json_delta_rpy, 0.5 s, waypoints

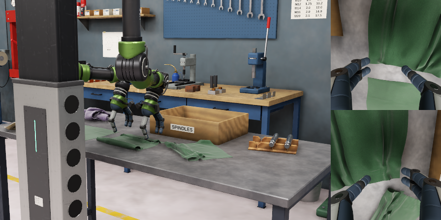R 348 -97 49, 14 0 -99, 99 -1 14, 67, tips 0 -42 146, 12 42 147, -12 42 147. L 361 98 50, 14 0 -99, -99 2 -14, 68, tips 0 44 145, 12 -43 147, -12 -41 147. Base. Camera -1028 -1197 458, 79 59 -17, 60 -80 0

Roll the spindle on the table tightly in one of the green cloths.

{"right": {"position": {"x": 6.5, "y": 0.2, "z": -7.8}, "rotation": {"roll": 0.0, "pitch": 2.8, "yaw": 0.0}, "thumb": {"thumb_x": 0.0, "thumb_y": 0.2, "thumb_z": 0.0}, "index": {"index_x": 0.0, "index_y": 0.4, "index_z": 0.0}, "middle": {"middle_x": 0.0, "middle_y": 0.6, "middle_z": 0.5}}, "left": {"position": {"x": 1.7, "y": -0.6, "z": -10.0}, "rotation": {"roll": -0.2, "pitch": 3.2, "yaw": 0.0}, "thumb": {"thumb_x": 0.0, "thumb_y": -0.5, "thumb_z": 0.0}, "index": {"index_x": 0.0, "index_y": 1.0, "index_z": 0.0}, "middle": {"middle_x": 0.0, "middle_y": -0.1, "middle_z": -0.2}}, "base": {"forward": 0.1, "left": -0.4, "turn_left": 0.0}}
